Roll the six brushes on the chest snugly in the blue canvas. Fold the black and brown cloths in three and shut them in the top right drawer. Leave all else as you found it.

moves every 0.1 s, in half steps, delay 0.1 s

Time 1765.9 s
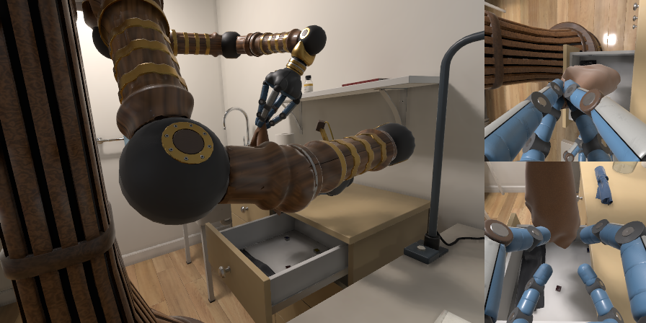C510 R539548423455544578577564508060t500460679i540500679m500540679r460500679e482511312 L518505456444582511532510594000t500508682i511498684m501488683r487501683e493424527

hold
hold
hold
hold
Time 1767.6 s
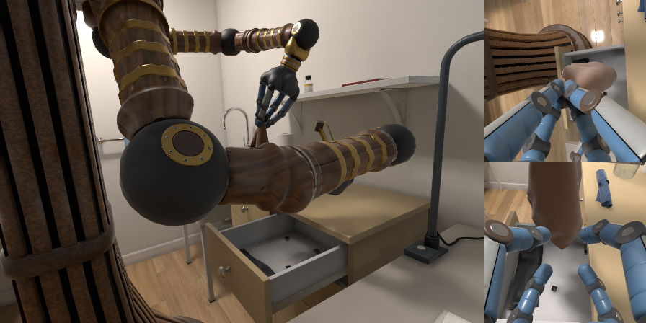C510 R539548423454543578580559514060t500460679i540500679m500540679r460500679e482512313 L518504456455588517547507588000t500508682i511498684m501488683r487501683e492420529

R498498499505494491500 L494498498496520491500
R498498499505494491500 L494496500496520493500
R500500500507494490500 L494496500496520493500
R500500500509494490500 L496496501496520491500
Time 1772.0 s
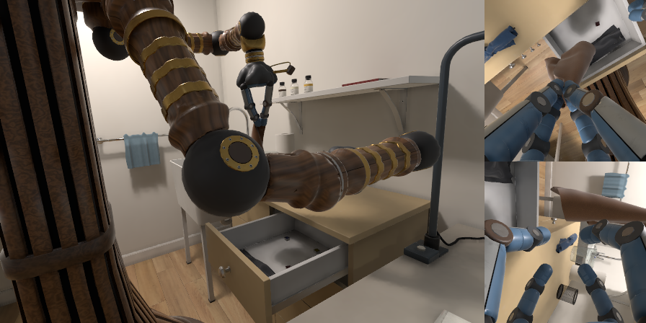C510 R545549423440537571533431564060t500460679i540500679m500540679r460500679e494516326 L516503457506600506558501418000t500507682i511497684m501487684r488500682e479415550

R499500502517490484500 L495498503501532498500
R499500504517490484500 L496498501500532500500
R499498502515488484500 L498498501500532500500
R499498502515488484500 L498498501501532498500
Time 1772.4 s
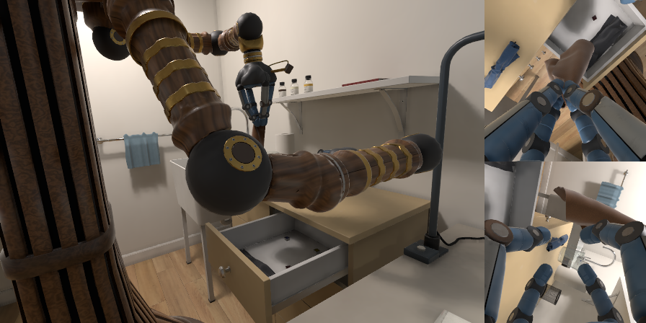C510 R545549424439535571519420556060t500460679i540500679m500540679r460500679e495516328 L516503457507600505536502407000t500507682i511497684m501487684r488500682e478415551

R499500502515490484500 L495498503501532496500
R499500504515490484500 L495498503499532496500
R499498502515490484500 L495496503499532498500
R499498502517488484500e515494505 L496496501501532498500e493508508
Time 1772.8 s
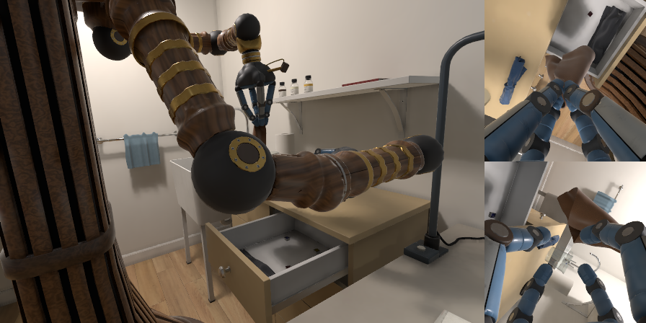C510 R546549424437534570504412547060t500460679i540500679m500540679r460500679e496517329 L516503457511599503512501401000t500507682i511497684m501487684r488500682e476414553

R501500502517488484500 L496498501501532496500
R501500504515490484500 L496500501501530496500
R499500504515490484500e518488495 L497498503499530496500
R499498504515490484500e525478485 L495498503499532496500
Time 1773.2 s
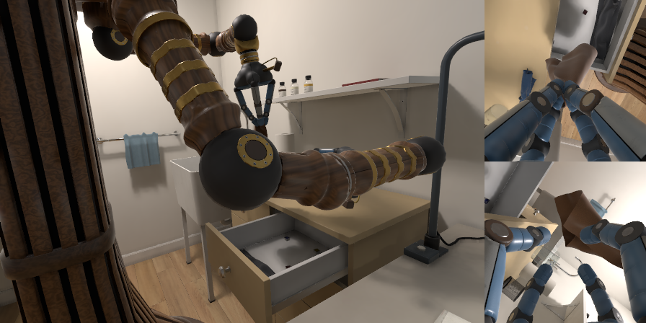C510 R546549425435533569490407535060t500460679i540500679m500540679r460500679e499515330 L516503457513599500488502401000t500507682i511497684m502487684r488500682e475415555

R499498502517490484500 L495498503499532496500
R499500502517490484500 L495498503500530494500
R499500504515490484500 L497498503498528493500
R499498504516488482500 L495498503497530495500
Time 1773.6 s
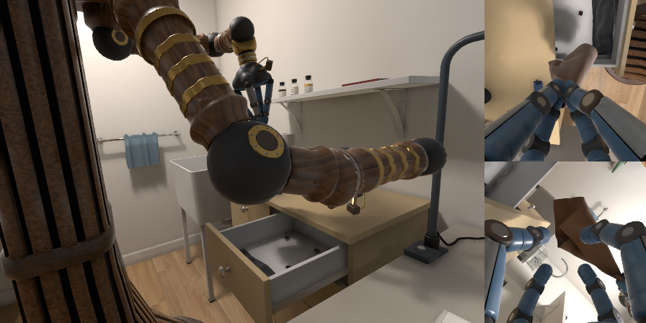C510 R547549425434532567476405522060t500460679i540500679m500540679r460500679e502514330 L516502458517599497465503406000t500507682i511497684m502487684r488500682e472415558

R499498504515488484500 L495498503497530495500
R499500504515490484500e515494506 L497498503497528495500i471503484
R499500504517490484500 L497498503497528495500
R499498502517490484500 L496498501497530495500
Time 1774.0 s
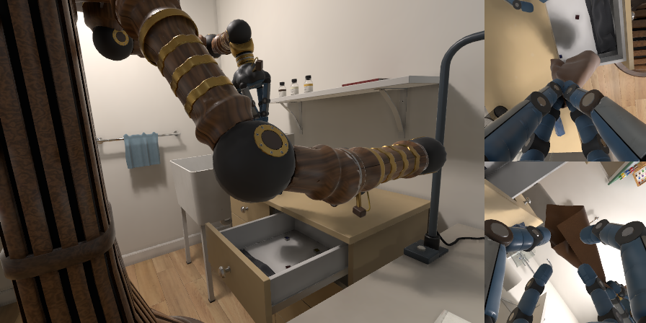C510 R547550426432532565461408505060t500460679i540500679m500540679r460500679e503513331 L516502458519598490443503418000t500507682i511497684m502487684r488500682e468415562

R499500504515490486500e520486495 L495498503497528495500
R499500504513490485500e527478487 L497498503497526495500
R499498502513492485500 L497498503495528494500
R499498502514492487500 L497498503495528494500
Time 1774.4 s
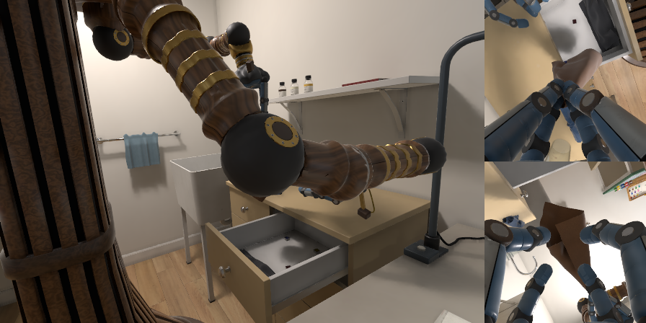C510 R548550426431533564452412494060t500460679i540500679m500540679r460500679e506511330 L516502458520597485429504430000t500507682i511497684m502487684r488500682e465416565

R499498504512492489500 L495498503495526494500
R499500504512492489500 L495500503495526494500
R499500504512492489500e513494506 L497500503495526494500
R499498504510494488500 L498498501495524496500
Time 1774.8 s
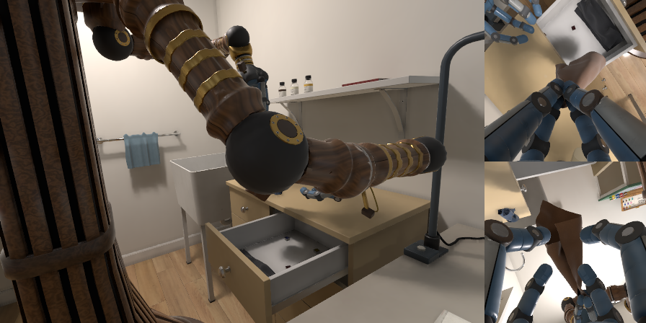C510 R548550427429533563446418482060t500460679i540500679m500540679r460500679e508511331 L516502458520595478416505446000t500506682i511497684m502487684r488500682e460418569

R499498502510494488500 L497498503495524496500
R498498501509494490500 L497498503495524496500
R497498503509494492500 L497498503495524496500
R498500501509494492500 L497500503495522496500
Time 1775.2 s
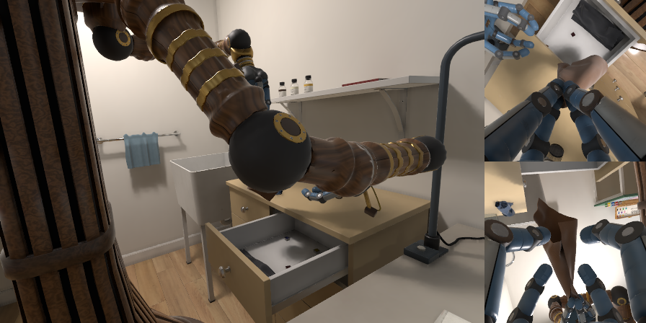C510 R548550427429533562440425472060t500460679i540500679m500540679r460500679e508511332 L515502458517594470407506464000t500506682i511497684m502487684r488500682e457421572

R498500501509494492500 L499500504493522496500
R498498501507496492500 L498498501492522498500
R497498503506496493500 L497498503494522498500
R498498501506496495500 L497500503495520496500
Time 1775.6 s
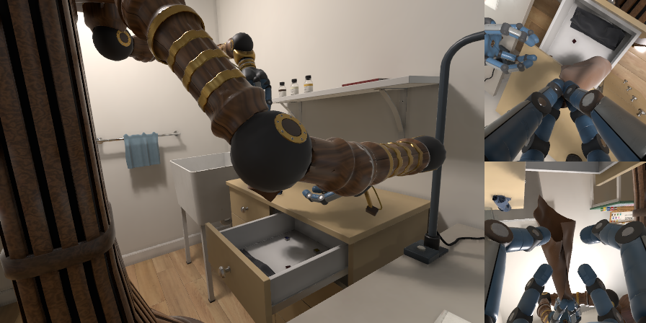C510 R548550427429534561438429467060t500460679i540500679m500540679r460500679e509511333 L516502459514592463403506478000t500506682i511497684m502487684r488500682e454424574

R499498502506496495500 L498500501493520496500
R499498502504498495500 L498498501492520498500
R498498501503498497500 L497498503492516498500
R496498501 L497498503496508499500
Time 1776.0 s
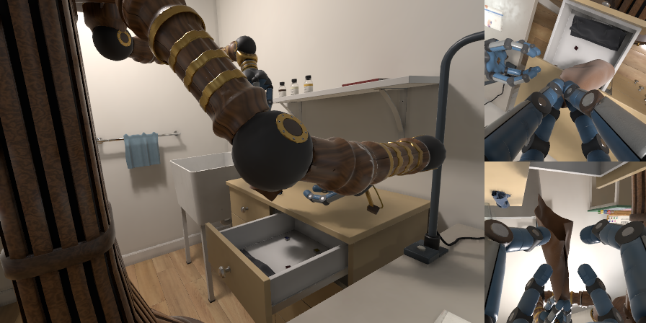C510 R549550428428534561436433463060t500460679i540500679m500540679r460500679e509511333 L516502459510590457401508492000t500506682i511497684m502487684r488499682e451429576

R496498501501500498500 L498498501
hold
hold
hold
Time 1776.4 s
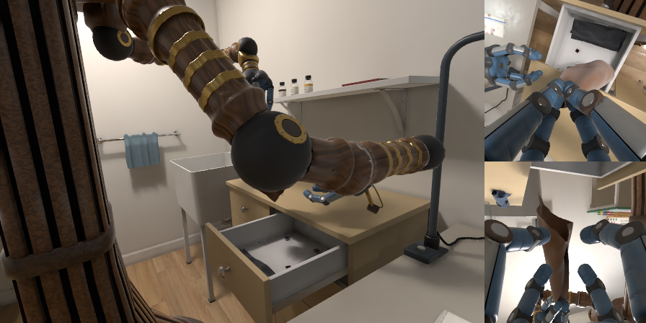C510 R549550427428534561436434462060t500460679i540500679m500540679r460500679e509511333 L516502459509589456400508494000t500506682i511497684m502487684r488499682e451429576

hold
hold
hold
hold
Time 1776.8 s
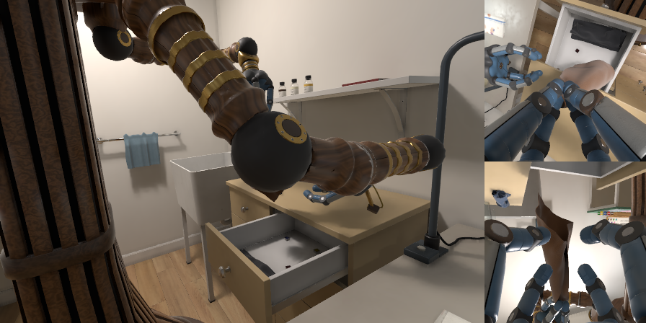C510 R549550428428534561436434462060t500460679i540500679m500540679r460500679e509511333 L516502459509589456400508494000t500506682i511497684m502487684r488499682e451429576

hold
hold
hold
hold
hold
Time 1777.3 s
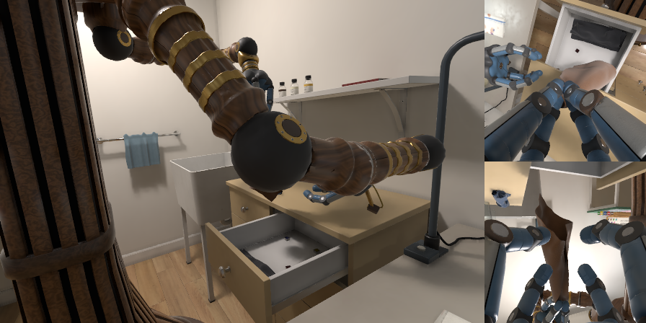C510 R549550428428534561436434462060t500460679i540500679m500540679r460500679e509511333 L516502459509589456400508494000t500506682i511497684m502487684r488499682e451429576

hold
hold
hold
hold
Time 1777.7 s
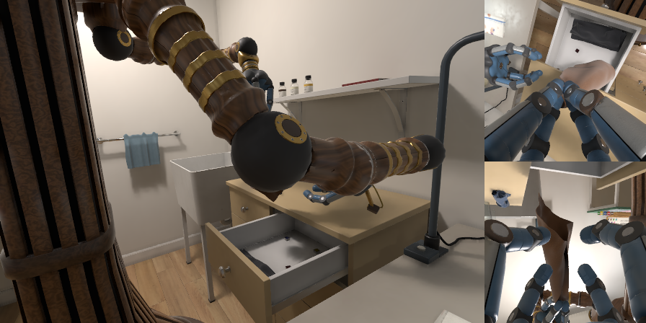C510 R549550428428534561436434462060t500460679i540500679m500540679r460500679e509511333 L516502459509589456400508494000t500506682i511497684m502487684r488499682e451429576

hold
hold
hold
L498500501497502497500
L498500501493504496500
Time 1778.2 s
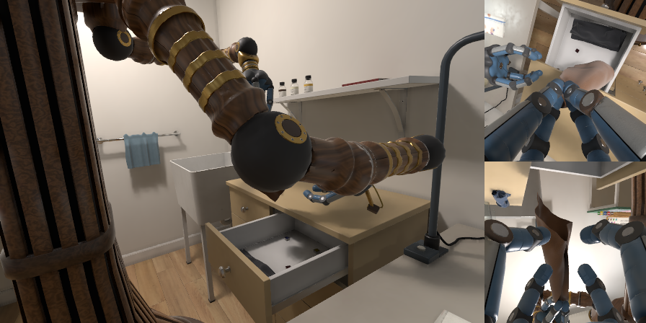C510 R549550427428534561436434462060t500460679i540500679m500540679r460500679e509511333 L516502459510589455400508495000t500506682i511497684m502487684r488499682e450429576

L495500503488506497500
L495500503485506495500
L497500503483506493500
L497500503483506493500
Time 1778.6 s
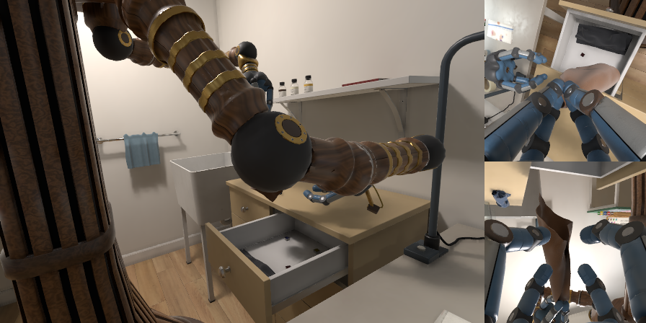C510 R549550428428534561436434462060t500460679i540500679m500540679r460500679e509511333 L516502459511583446401512498000t500506682i511497684m502487684r488500682e444437579

L497500503483506493500
L497500503485506494500
L497500503485508495500
L497500503485506495500
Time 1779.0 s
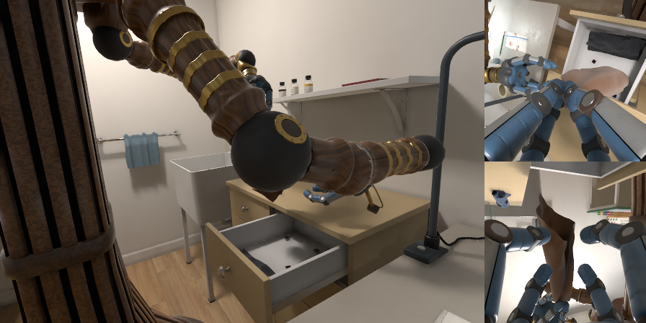C510 R549550428428534561436434462060t500460679i540500679m500540679r460500679e509511333 L516502459512577437401516501000t500506682i511497684m502487684r488500682e437447581

L497502503487504494500
L496500501491504495500
hold
hold
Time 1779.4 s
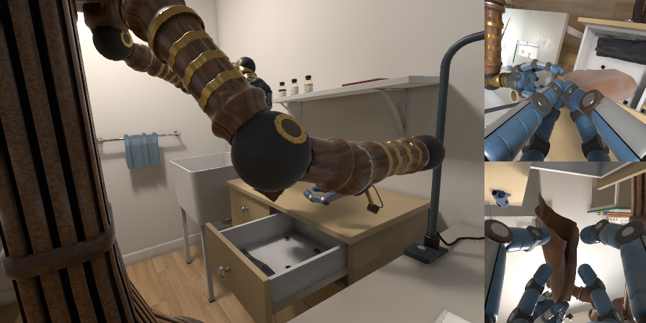C510 R549550428428534561436434462060t500460679i540500679m500540679r460500679e509511333 L516502459512571431402519503000t500506682i511497684m502487684r488500682e433453582

L498500501
hold
hold
hold
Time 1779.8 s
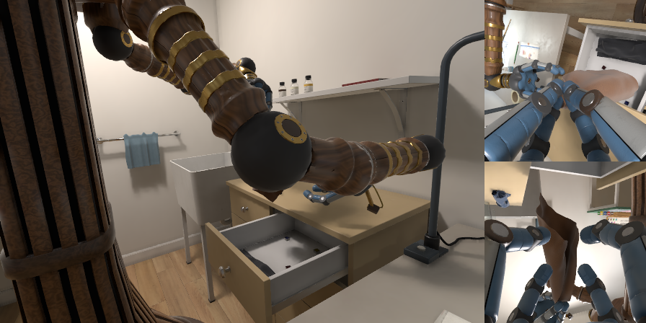C510 R549550428428534561436434462060t500460679i540500679m500540679r460500679e509511333 L516502459512571431402519503000t500506682i511497684m502487684r488500682e433453582

hold
hold
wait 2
R493498502t500503500i497500500m500497500r504500500
R487498502502500501500t500509500i491500500m500492500r509500500
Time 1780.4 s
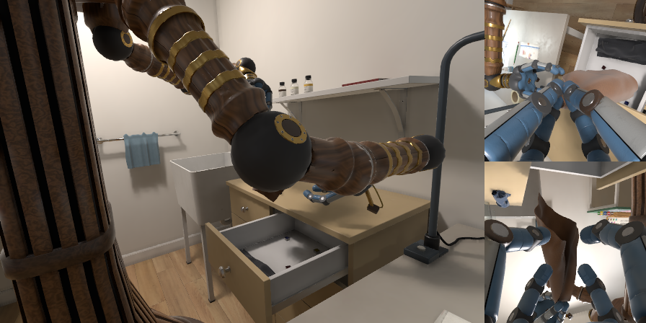C510 R548550428428534561436434462060t500461679i540500679m500540679r460500679e509512333 L516502459512571431402519503000t500506682i511497684m502487684r488500682e433453582

R480500503501500502500t500512500i487500500m500488500r513500500
R478500504501500502500t500511500i488500500m500488500r512500500e494504500
R473498507503500503500t500504499i494500498m500494498r506500498e490506499
R469500506503500503500t500502499i497500499m500498499r503500499
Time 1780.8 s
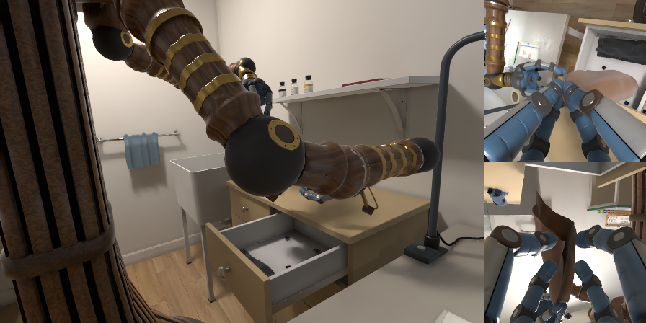C510 R544550429428532561437433461034t500474679i526500679m500527679r473500679e505513333 L516502459511571431402519503000t500506682i511497684m502487684r488500682e433453582

R468502509503500503500t500502499i497500499m500497499r504500499
R468500511503498503500t500507498i491500497m500491497r510500497
R468500511503498505500t500501501i499500501m500498501r501500501
R468502511503500505500t500502499i496500498m500497498r504500498e493502496
